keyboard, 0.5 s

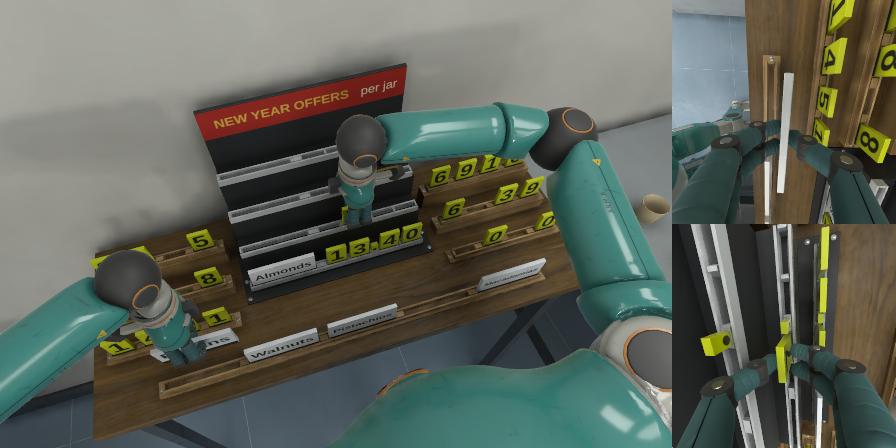R 5 676 484, -6 98 20, 27 21 -94, 12, tips 0 -14 145, 12 15 146, -12 16 146. L -259 685 231, 0 100 2, -29 -2 96, 3, tips 0 11 145, 12 -9 147, -12 -9 147. Base. Camera 803, -3 83 55, 100 4 0

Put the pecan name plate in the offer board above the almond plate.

R> d41 r29 w8 k2 l1 z12 thumb 0 -3 0 index 0 2 0 L> d37 r29 w65 i2 x3
